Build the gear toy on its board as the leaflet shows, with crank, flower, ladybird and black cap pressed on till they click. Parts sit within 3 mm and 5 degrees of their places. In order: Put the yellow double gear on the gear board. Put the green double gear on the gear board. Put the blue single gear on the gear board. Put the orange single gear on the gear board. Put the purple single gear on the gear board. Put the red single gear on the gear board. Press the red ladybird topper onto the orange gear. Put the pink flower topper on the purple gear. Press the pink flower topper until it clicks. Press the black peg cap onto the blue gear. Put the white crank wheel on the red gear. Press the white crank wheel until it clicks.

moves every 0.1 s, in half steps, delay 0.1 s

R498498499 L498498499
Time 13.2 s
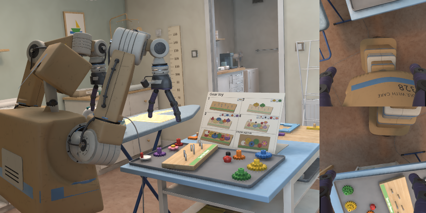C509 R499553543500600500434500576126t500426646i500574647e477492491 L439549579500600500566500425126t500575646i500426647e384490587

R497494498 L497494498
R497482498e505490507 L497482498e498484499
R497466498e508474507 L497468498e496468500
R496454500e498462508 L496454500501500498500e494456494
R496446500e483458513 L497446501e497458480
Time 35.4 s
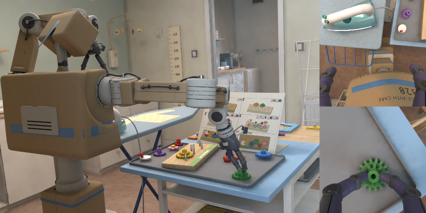C509 R568611557533594511531500405018t500483646i500518647e527530501 L423518640500600500586500449126t500575646i500426647e364458626

Ri500487496
R498492499i500488496
R498466499
R497438501
R494440506500498500500
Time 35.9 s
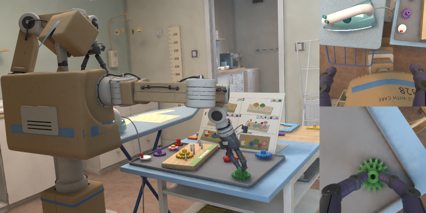C509 R568610556533594511531500405015t500484645i500516646e526530501 L423518640500600500586500449126t500575646i500426647e364458626

R494454510
R495460513500496500500
R495460513500496500500e507482511 Le505502498
R493460512500496500500e506470510 Le505502498
R491468516498494499500e506472515
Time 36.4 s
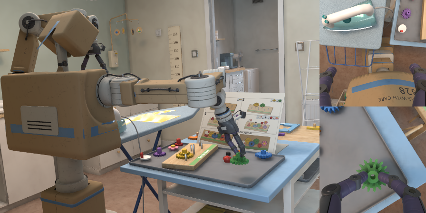C509 R567595559533593512534500406015t500484645i500516646e527527502 L423518640500600500586500449126t500575646i500426647e364458626

R491474525500492500500e511480518 Le504500498
R488482533500490500500e511486522
R488486533500490500500e512490523 Le503500502
R488484533500490500500e511488522 Le503502502
R486484533500490500500e511490522 Le505506498
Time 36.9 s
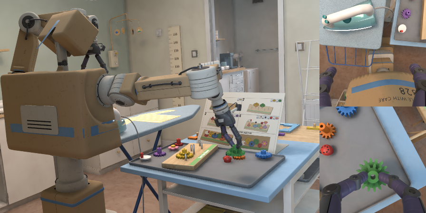C509 R565590566532594514541500409015t500484645i500516646e530522507 L423518640500600500586500449126t500575646i500426647e364458627

R485486535500488500500e510484524
R485492540500488500500e509470526
R483496543502486501500e505456528
R480496544503484499500e502454529
R479494545503484499500e503460531
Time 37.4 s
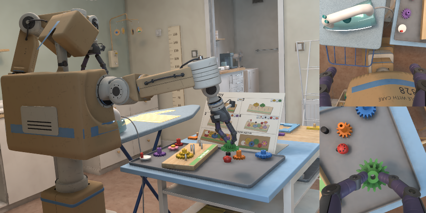C509 R561588576530594517551500414015t500484645i500516646e532514514 L423518640500600500586500449126t500575646i500426647e364459626

R469494563500478500500e505452551
R458496582500472500500
R449496595502468501500
R444496595502466501500
R443496592503466499500
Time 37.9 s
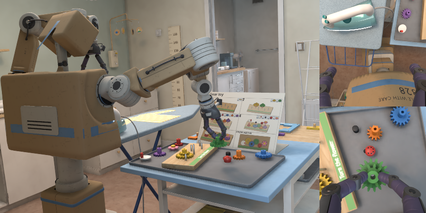C509 R552588596526594523568499427015t500484645i500516646e533500530 L423518640500600500586500449126t500575646i500426647e364458626

R444494590503468499500
R443494589502468501500
R444496588502468501500
R451498578502470501500
R456502569502474501500
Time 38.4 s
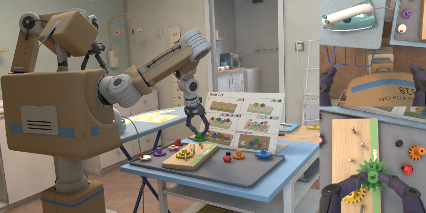C509 R537588621518594530587499451015t500484645i500516646e529493554 L423518640500600500586500449126t500575646i500426647e364458626

R468514549502482501500
R480528532503488499500e502524533
R489526515e507526520
R496520502
R498508499
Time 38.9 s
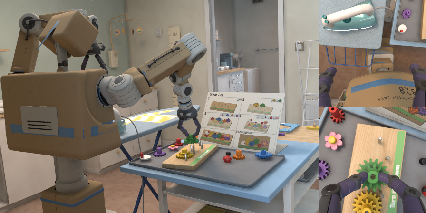C509 R529594633512594533594500465015t500484645i500516646e528497566 L423518640500600500586500449126t500575646i500426647e364459626

hold
hold
hold
R497500498
R497502498500498500500
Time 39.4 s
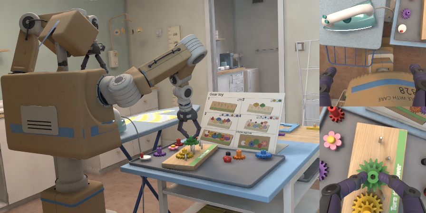C509 R529596633513594533594500465015t500484645i500516646e528498566 L423518640500600500586500449126t500575646i500426647e364458626

R496504500
R496506500
R498506499
R498508499500498500500
R498508499
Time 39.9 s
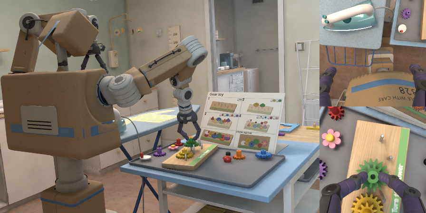C509 R529598633512594533594500466015t500484645i500516646e529499567 L423518640500600500586500449126t500575646i500426647e364458626

R498508499
R498508499500498500500
R497508498
R497506498
R498508499
